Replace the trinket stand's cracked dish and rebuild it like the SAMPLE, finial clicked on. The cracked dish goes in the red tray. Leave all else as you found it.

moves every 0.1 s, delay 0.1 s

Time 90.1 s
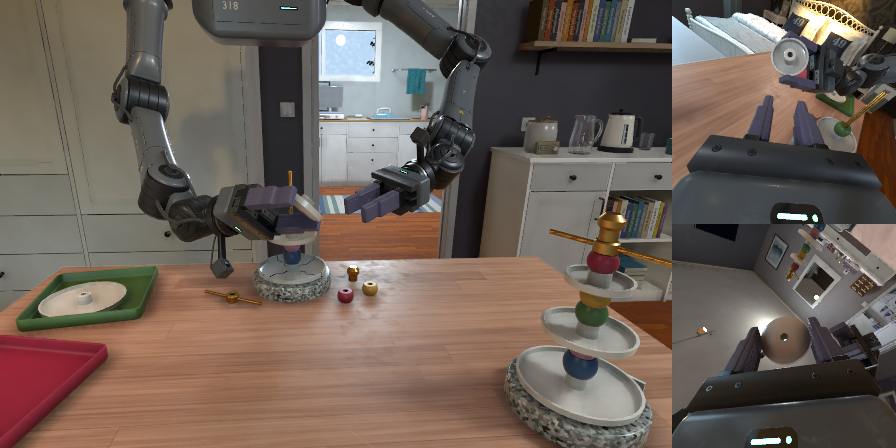C518 R490541391588481457544566561065e397507477 L505541406422517439437487577031e575482510

L478470476493499515500
L481483481494499513500
L486493487495499510500
L490500493497499506500
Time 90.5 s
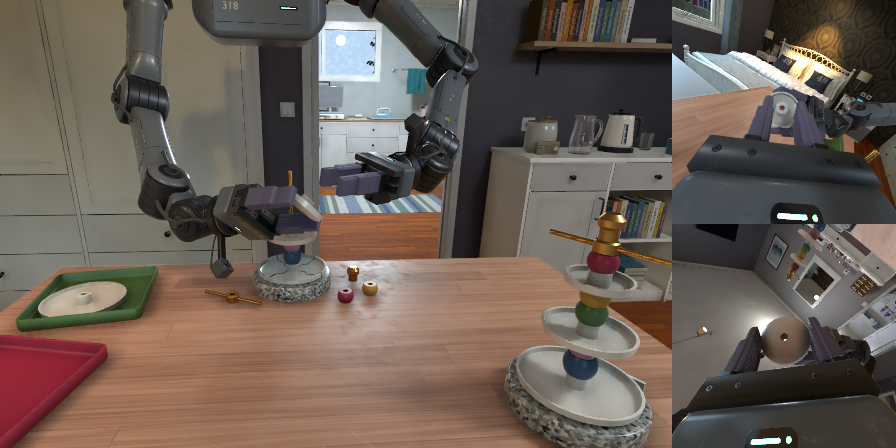C518 R490541391588481457544566561065e397507477 L497532397422495438439482577031e566489505

L495502497
hold
hold
hold
L500500500500500501500
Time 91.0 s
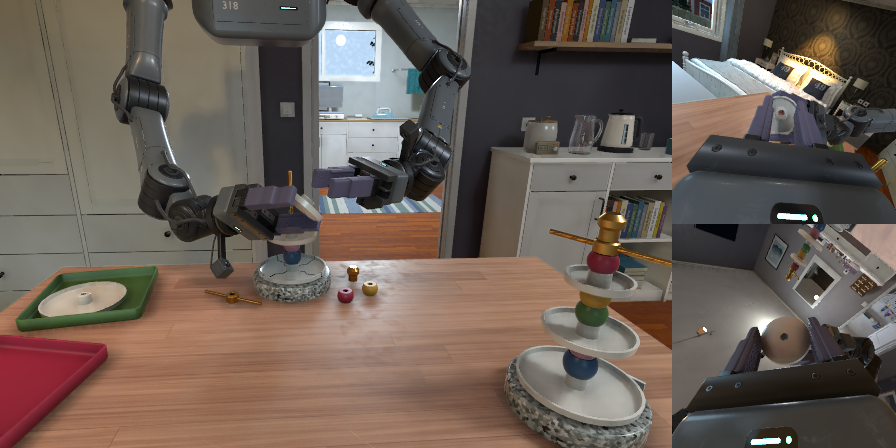C518 R490541391588481457544566561065e397507477 L495532397422493437439481577031e564490505

hold
L500500500500500500500
hold
L500500499
L497501497
L493503495
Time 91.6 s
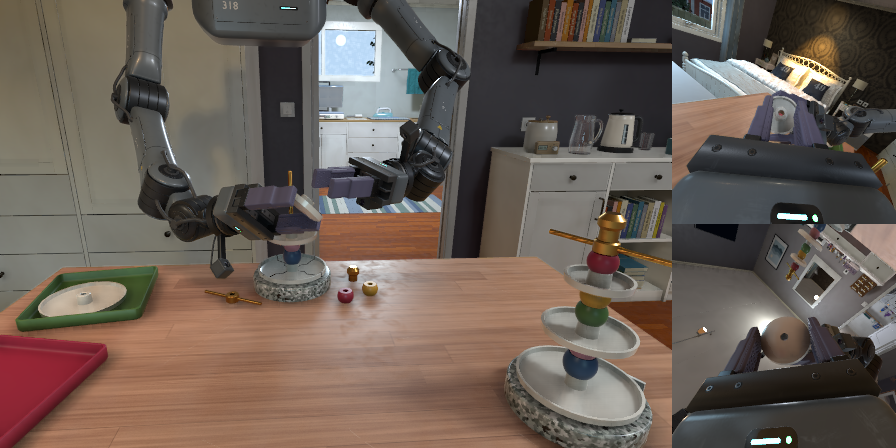C518 R491541391588481457544566561065e397507477 L495532396422493437439481577031e563491504

L491504494
L490503494
L492504494
L493504496500500500481
